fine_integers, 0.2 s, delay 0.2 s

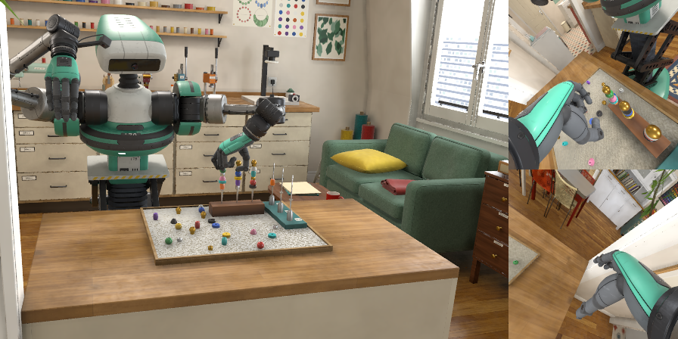R 575 -176 358, 0 0 -100, 100 0 0, 96, tips 15 -12 123, 21 106 124, 4 106 125, -13 107 122, -28 104 102. L 463 265 160, -13 5 -99, 28 96 1, 19, tips 17 -23 106, 17 -71 108, 6 -43 74, -10 -41 66, -22 -39 60. Base. Camera 1923 -144 563, -92 30 -25, 30 95 5
57488,-17605,35762,22225,22191,4,9600,1494,-1204,12306,2112,10565,12424,395,10633,12532,-1255,10668,12163,-2815,10436,10223,46254,26512,16038,-4227,-29777,-430,1853,1696,-2345,10629,1672,-7078,10792,638,-4318,7381,-995,-4059,6643,-2166,-3867,5987,0,0,0

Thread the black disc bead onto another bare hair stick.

57494,-17599,35733,22234,22203,-9,9600,1492,-1200,12307,2112,10562,12425,393,10631,12533,-1256,10666,12164,-2816,10434,10224,48718,20788,7418,-4208,-29415,-441,1885,1669,-2349,10713,1644,-7080,10783,639,-4379,7324,-997,-4068,6647,-2146,-3861,5987,-3,0,0
